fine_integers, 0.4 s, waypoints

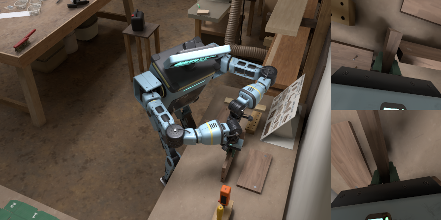R 532 -27 870, 0 0 -100, -86 -52 0, 18. L 423 97 870, 0 0 -100, 51 -86 0, 18. Base. Camera 1334 -937 2312, -62 39 -68, 57 82 -5
53225,-2731,87026,27314,-15451,-43,1790,42343,9734,87030,-30263,-8387,34,1789,0,0,0

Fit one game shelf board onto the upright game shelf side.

53216,-2741,87124,27352,-15519,-1,3790,42325,9713,87123,-30272,-8390,196,3670,3,-35,-3
